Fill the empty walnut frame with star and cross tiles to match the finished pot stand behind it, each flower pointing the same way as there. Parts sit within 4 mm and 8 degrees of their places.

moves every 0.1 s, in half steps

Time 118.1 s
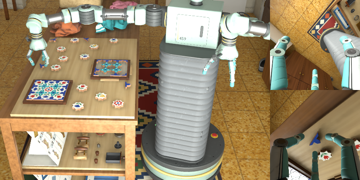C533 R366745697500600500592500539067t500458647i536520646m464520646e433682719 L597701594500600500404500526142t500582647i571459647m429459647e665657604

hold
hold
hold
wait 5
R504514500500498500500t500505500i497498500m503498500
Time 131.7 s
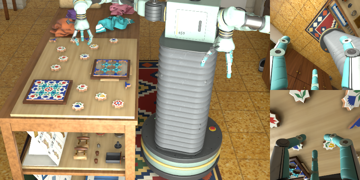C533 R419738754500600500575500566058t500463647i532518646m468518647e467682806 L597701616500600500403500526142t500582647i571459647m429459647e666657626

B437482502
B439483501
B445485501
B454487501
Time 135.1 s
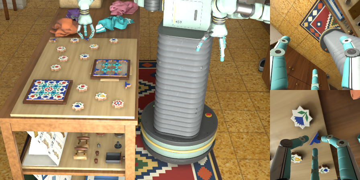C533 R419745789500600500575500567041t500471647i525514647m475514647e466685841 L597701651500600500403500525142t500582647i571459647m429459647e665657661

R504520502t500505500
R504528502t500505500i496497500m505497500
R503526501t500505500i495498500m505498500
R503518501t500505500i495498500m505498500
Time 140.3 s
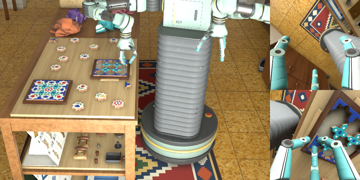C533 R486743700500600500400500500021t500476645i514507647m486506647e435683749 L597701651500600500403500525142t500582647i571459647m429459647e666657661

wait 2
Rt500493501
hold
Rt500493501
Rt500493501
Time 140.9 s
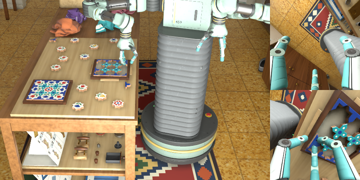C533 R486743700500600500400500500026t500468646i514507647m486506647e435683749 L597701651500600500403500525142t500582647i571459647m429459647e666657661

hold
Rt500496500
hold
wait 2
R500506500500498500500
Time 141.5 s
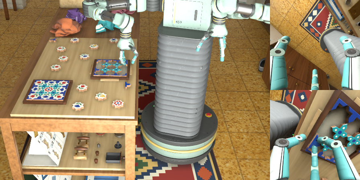C533 R486743700500600500400500500030t500462647i514507647m486506647e435683749 L597701651500600500403500525142t500582647i571459647m429459647e666657661

R499512498
R499522498
R500526500500498500500
R501524502
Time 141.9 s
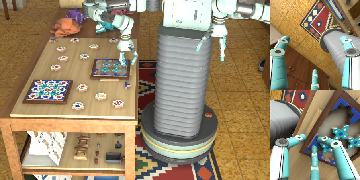C533 R486746700500600500400500499030t500462647i514507647m486506647e435684748 L597701651500600500403500525142t500582647i571459647m429459647e666657661

R501516502
R501510502
hold
hold
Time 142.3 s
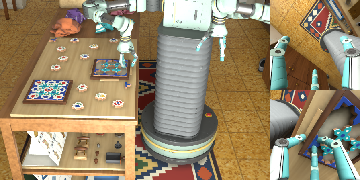C533 R486748700500600500400500499030t500462647i514507647m486506647e435685748 L597701651500600500403500525142t500582647i571459647m429459647e666657661

hold
Ri497500499m503500499
Ri499500500m501500500
Rt500498500i501501500m499501500
Rt500497500i502502500m498502500
Rt500495500i503502500m497502500
Rt500492500i511507500m490507500
Rt500490500i519512500m481512500
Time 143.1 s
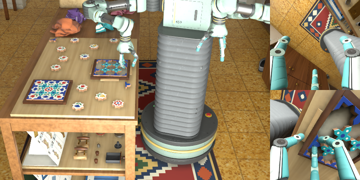C533 R486748700500600500400500499041t500457647i519510647m481509647e435685749 L597701651500600500403500525142t500582647i571459647m429459647e666657661

Rt500494500m483511500
Rt500500501
Rt500504500
R503490501t500506500
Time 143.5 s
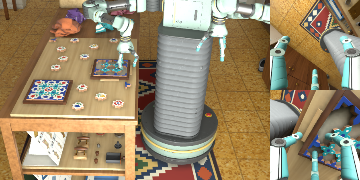C533 R486748700500600500400500499069t500453647i535520647m465520647e435685749 L597701651500600500403500525142t500582647i571459647m429459647e666657661

R503470501t500506500e502478492
R495460507500508500500t500504500
R479464519500522500500
R449476540500550500500
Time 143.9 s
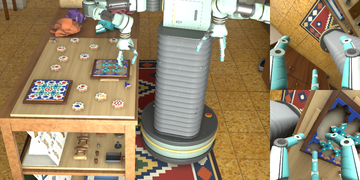C533 R485743700500600500400500503066t500458647i536520647m464520647e435682750 L598701651500600500403500525142t500582647i571459647m429459647e666657661

R417486564500582500500
R385492584500610500500
R366498600500628500500
R358500607500638500500
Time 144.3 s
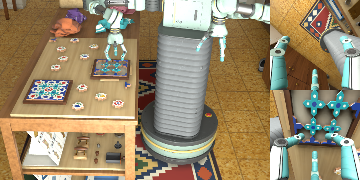C533 R471741710501600500411501545066t500459647i536520647m464520647e432681773 L597701651500600500403500525142t500582647i571459647m429459647e666657661

R356502610501640502500
R355500609501642502500e533488650
R355500609501642502500e536494627
R355500609500642500500e539500609
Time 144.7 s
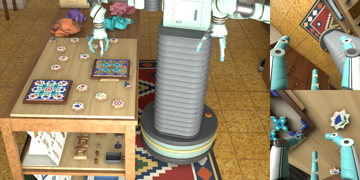C533 R444741729500600500479500598066t500459647i536520647m464520647e437679799 L597701651500600500403500525142t500582647i571459647m429459647e666657661

R356502610500642500500e537502589
R356502610500640500500e534502571
R356502610501640502500e525504552
R357500609501640502500e517504534
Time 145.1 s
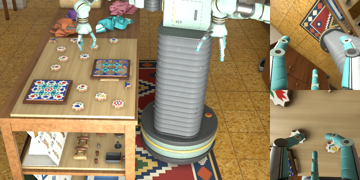C533 R423741744501600499548500588066t500459647i536520647m464520647e443680813 L597701651500600500403500525142t500582647i571459647m429459647e665657661

R357500609501642502500e510506517
R355500609501642502500e502508499
R355500609501642502500e491510480
R359502604501638502500e479508464
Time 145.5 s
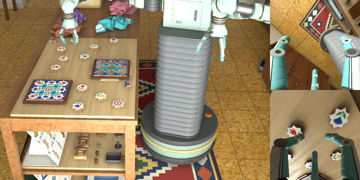C533 R396741764501600499599500517066t500459647i536520647m464520647e444681815 L597701651500600500403500525142t500582647i571459647m429459647e666658661

R368502599501630502500e473506449
R379506590503618501500
R397508577503602501500
R416514562503584501500
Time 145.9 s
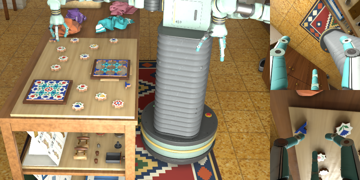C533 R375742779501600499586499449066t500459647i536520647m464520647e440682806 L597701651500600500403500525142t500582647i571459647m429459647e666657661

R440518544502560503500
R459518528502540503500
R478512515
hold
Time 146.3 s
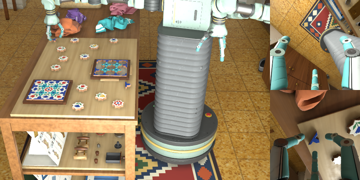C533 R366744785501600500568499427066t500459647i536520647m464520647e436682795 L597701651500600500403500525142t500582647i571459647m429459647e666657661

R499502503501502502500
hold
hold
hold
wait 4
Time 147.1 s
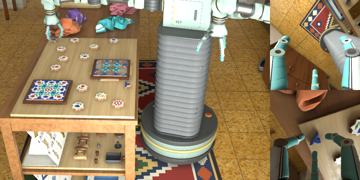C533 R366745785500600500567500426066t500459647i536520647m464520647e436682794 L597701651500600500403500525142t500582647i571459647m429459647e666657661

R504514500498498501500t500505500i496498500m504498500
R505526497498496501500i495498500m505498500
R506530499t500505500i495498500m505498500
R504522500t500506500i495497500m505497500
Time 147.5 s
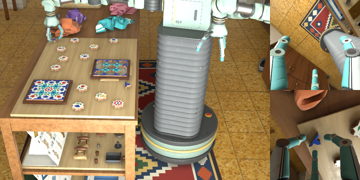C533 R366748785500600500568500427057t500463647i531518647m468518647e436682795 L597701651500600500403500525142t500582647i571459647m429459647e666657661

R503512501t500506500i495497500m505497500
Rt500506500i495497500m505497500
Rt500506500i495497500m505497500
Rt500506500i495497500m505497500
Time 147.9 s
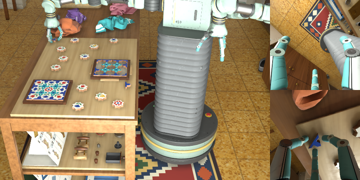C533 R366749785500600500568500427043t500471647i526515647m474515647e436682794 L597701651500600500403500525142t500582647i571459647m429459647e666657661

Rt500506500i495497500m505497500
Rt500506500i495497500m505497500
Rt500506500i495497500m505497500
Rt500506500i495497500m505497500
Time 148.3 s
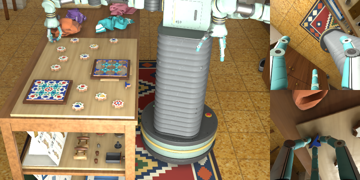C533 R366749785500600500568500427028t500479647i520511647m480511647e436682794 L597701651500600500403500525142t500582647i571459647m429459647e666657661

Rt500506500i495497500m505497500
Rt500506500i495497500m505497500
Rt500506500i495497500m505497500
Rt500504500m505497500
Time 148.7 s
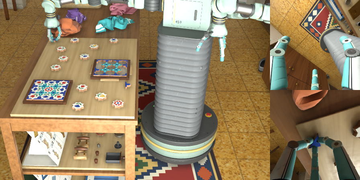C533 R366749785500600500568500427017t500486647i515509648m485509648e436682794 L597701651500600500403500525142t500582647i571459647m429459647e666657661

Rt500503498i495497497m505497497
Rt500506496i491495494m509495494
Rt500509494i488493492m512494492
Ri488494494m512494494
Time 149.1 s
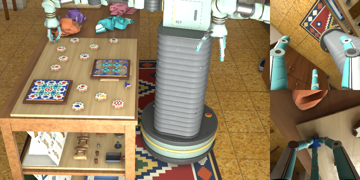C533 R366749785500600500568500427014t500486646i514508647m486508647e436682794 L597701651500600500403500525142t500582647i571459647m429459647e666657661

Rt500508496
hold
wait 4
R505500501
hold
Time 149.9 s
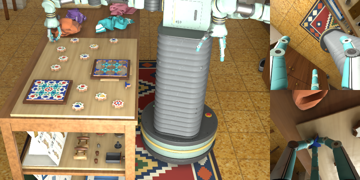C533 R366749785500600500568500427014t500487646i514508646m486508646e436682794 L597701651500600500403500525142t500582647i571459647m429459647e666657661

hold
R503500501
hold
hold
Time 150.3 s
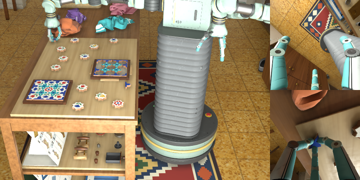C533 R366749785500600500568500427014t500487646i514508646m486508646e436682795 L597701651500600500403500525142t500582647i571459647m429459647e666657661

R503480501
R504460500500498500500
R515452489499496498500
R527456475500492500500
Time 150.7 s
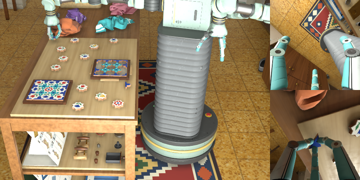C533 R366744784500600500569500428014t500487646i514508646m486508646e436681796 L597701651500600500403500525142t500582647i571459647m429459647e666657661

R548468452500486500500
R568474429500480500500e522504554
R588480408500476500500e522508550
R607488388500470500500e517510538
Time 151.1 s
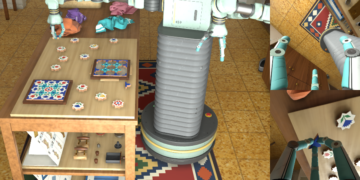C533 R376740775500600500576500435014t500487646i514508646m486508646e439682805 L597701651500600500403500525142t500582647i571459647m429459647e666658661

R617494375500466500500e510506522
R625500368499464498500e501504502
R628500365499464498500e493502483
R629500364499464498500e486500467
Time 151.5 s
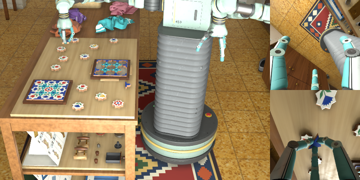C533 R392739757499600500585501448014t500487646i514508646m486508646e441683808 L597701651500600500403500525142t500582647i571459647m429459647e666657661

R629500364499462498500e478496450
R628502365499462498500
R626502366499462498500
R626502366499462498500
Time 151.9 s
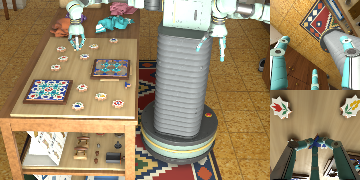C533 R413739735499600500594501467014t500487646i514508646m486508646e437682799 L597701651500600500403500525142t500582647i571459647m429459647e666657661

R627502367499464498500
R622504370499464498500
R613508383499468498500
R596514399499472498500
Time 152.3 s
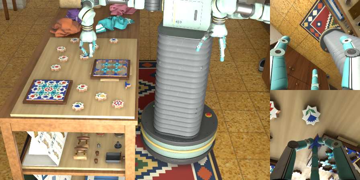C533 R435739711500600500599500489014t500487646i514508646m486508646e433680781 L597701651500600500403500525142t500582647i571459647m429459647e665657661

R575522425499480498500t500507497m512495494
R552524450500486500500
R531522473
R516514488498496501500
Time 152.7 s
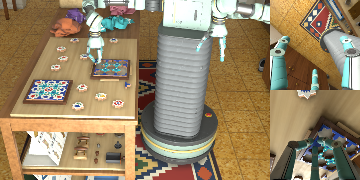C533 R445743700500600501600500499014t500487646i514508647m486508646e432680769 L597701651500600500403500525142t500582647i571459647m429459647e665657661

R507506496497498499500
hold
hold
hold
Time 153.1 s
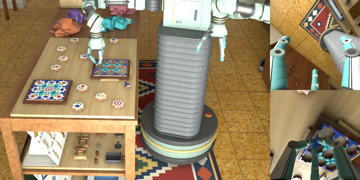C533 R446743700500600500600500500014t500487646i514508647m486508646e432680769 L597701651500600500403500525142t500582647i571459647m429459647e666657661

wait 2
R499500503
hold
Ri487495494
hold
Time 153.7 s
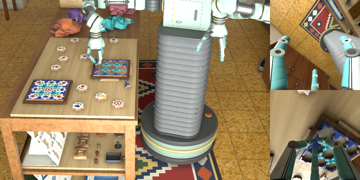C533 R446743700500600500600500500014t500487646i514508647m486508646e432680769 L597701651500600500403500525142t500582647i571459647m429459647e666657661

hold
Rt500497499i492497496m508497496
hold
Rt500497499
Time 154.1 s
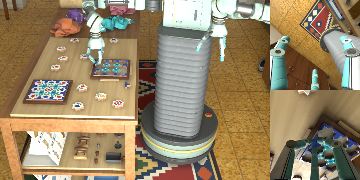C533 R446743700500600500600500500015t500484645i514507646m486507646e432680769 L597701651500600500403500525142t500582647i571459647m429459647e665657661

Rt500496499i492498497
Rm508499497
Rt500496500i494499498m506500498
Rt500494501
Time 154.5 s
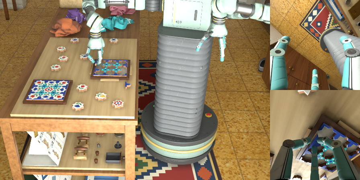C533 R445743700500600500600500500019t500479645i514506646m486506646e432680769 L597701651500600500403500525142t500582647i571459647m429459647e666657661

hold
hold
hold
Rt500493501
hold
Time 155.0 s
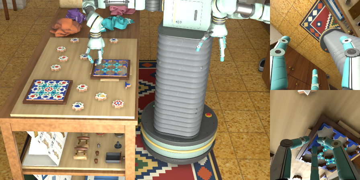C533 R446743700500600500600500500024t500471646i514506646m486506646e432680769 L597701651500600500403500525142t500582647i571459647m429459647e666657661

Rt500493501
Rt500494501
Rt500494500
hold
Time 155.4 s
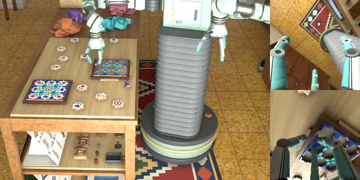C533 R446743700500600500600500500029t500464647i514506646m486506646e432680769 L597701651500600500403500525142t500582647i571459647m429459647e666657661

hold
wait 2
R504506502
R504512502
R504520502
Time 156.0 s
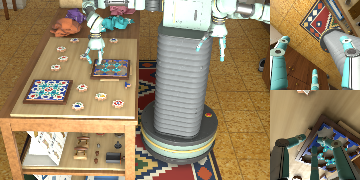C533 R446744700500600500600500500030t500463647i514506646m486506646e432680769 L597701651500600500403500525142t500582647i571459647m429459647e666657661

R504524502e499498491
R503522501
R503518501
hold
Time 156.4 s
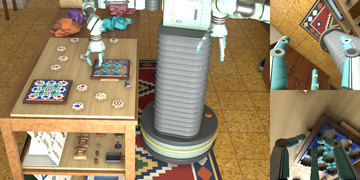C533 R446748700500600500600500500030t500463647i514506646m486506646e432680769 L597701651500600500403500525142t500582647i571459647m429459647e666657661

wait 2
Ri495499498m505500498
Ri498500499m502500499
Rt500499500i501500500m499500500
Rt500497500i502501500m498501500
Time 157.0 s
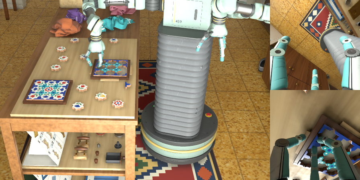C533 R446748700500600500600500500032t500462647i515506646m485507646e432680769 L597701651500600500403500525142t500582647i571459647m429459647e666657661

Rt500496500i503502500m497502500
Rt500495500i504503500m497503500
Rt500489500i516511500m484511500
Rt500493500i517512500m483511500
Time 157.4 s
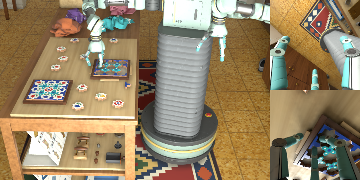C533 R446748700500600500600500500053t500453647i525513647m475513646e432680769 L597701651500600500403500525142t500582647i571459647m429459647e666657661

Rt500498500m486509500
Rt500504500
R503496501t500506500
R503480501t500507500
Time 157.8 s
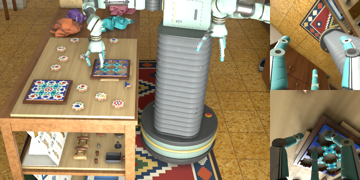C533 R446748700500600500600500500066t500456647i534520646m465519646e432680769 L597701651500600500403500525142t500582647i571459647m429459647e666657661

R504462500
R512460489t500502500
R526468473501498502500
R551480443501496502500
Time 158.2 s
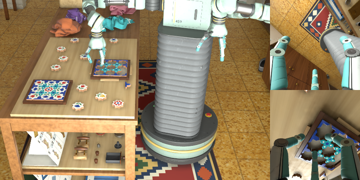C533 R448742698500600500600500501064t500460647i535520646m465520646e432679767 L597701651500600500403500525142t500582647i571459647m429459647e666657661

R573488414500494500500
R594494391500492500500e521490364
R605498378500492500500e531488349
R611500372500490500500
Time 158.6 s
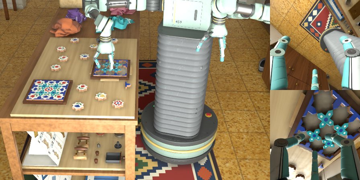C533 R462741680500600500600500505064t500460647i535520646m465520646e435678748 L597701651500600500403500525142t500582647i571459647m429459647e666657661

R613500371500492500500
R610502375500492500500
R604506383500492500500
R589510398498492501500
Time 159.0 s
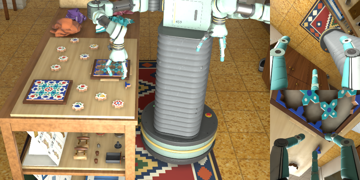C533 R478741662500600501600500509064t500460647i535520646m465520646e445677724 L597701651500600500403500525142t500582647i571459647m429459647e666657661

R572516417
R552518442497496499500
R533520465
R518514483
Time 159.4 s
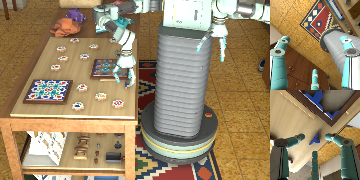C533 R489744650500600500599500512064t500460647i535520646m465520646e453679711 L598701651500600500403500525142t500582647i571459647m429459647e666657661

hold
hold
hold
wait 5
R498516504500504500500t500503500i497499500m503499500
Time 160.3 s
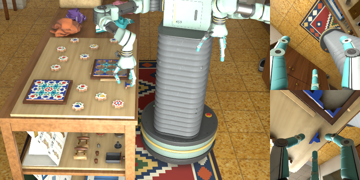C533 R489745649500600500599500512064t500460647i535520646m465520646e454680711 L598701651500600500403500525142t500582647i571459647m429459647e666657661

R497528506501508502500t500505500i496498500m504498500
R497532506501508502500t500505500i496498500m504498500
R499524505t500505500i496497500m504498500
R501512502t500505500i496498500m504498500
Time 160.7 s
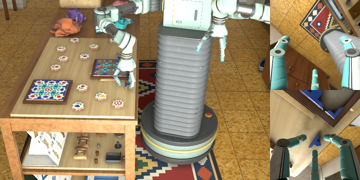C533 R489749650499600501600500508054t500465647i530518646m469518646e454682711 L598701651500600500403500525142t500582647i571459647m429459647e666657661

R501506502t500505500i496498500m504498500
Rt500505500i496498500m504498500
Rt500505500i496498500m504498500
Rt500505500i496498500m504498500
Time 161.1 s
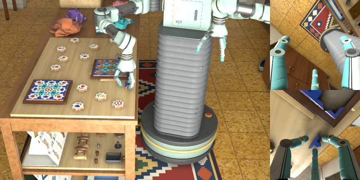C533 R489749650499600500600501508042t500472647i526515646m474515646e454682711 L598701651500600500403500525142t500582647i571459647m429459647e666657661

Rt500505500i496498500m504498500
Rt500505500i496497500m504498500
Rt500505500i496497500m504498500
Rt500505500i496497500m504497500
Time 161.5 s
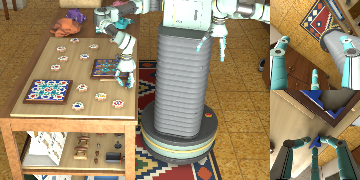C533 R489749650499600500600501508031t500478647i521512646m479513646e454682711 L598701651500600500403500525142t500582647i571459647m429459647e666657661

Rt500505500i496498500m504497500
Rt500505500i496498500m504497500
Rt500505500i496498500m504498500
Rt500505500i496498500m504498500
